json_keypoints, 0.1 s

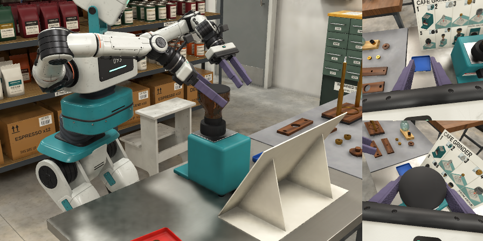R 571 -30 301, 62 45 -64, 58 -81 0, 105. L 559 210 286, 72 -19 -67, -26 -97 0, 44. Base. Camera 1128 -1237 729, -47 81 -36, 87 50 -1
{"right": {"points": [496.5, -83.2, 378.6, 534.7, 21.0, 301.5, 607.2, -80.3, 301.1]}, "left": {"points": [473.1, 233.6, 366.6, 551.0, 179.6, 286.5, 567.5, 241.0, 286.4]}, "base": [0.0, 0.0, 0.000]}

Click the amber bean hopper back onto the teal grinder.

{"right": {"points": [497.1, -82.0, 383.0, 538.0, 17.4, 304.7, 604.7, -75.8, 305.1]}, "left": {"points": [473.7, 233.8, 367.1, 551.7, 179.8, 287.0, 568.2, 241.1, 286.9]}, "base": [-0.1, 0.0, 0.000]}
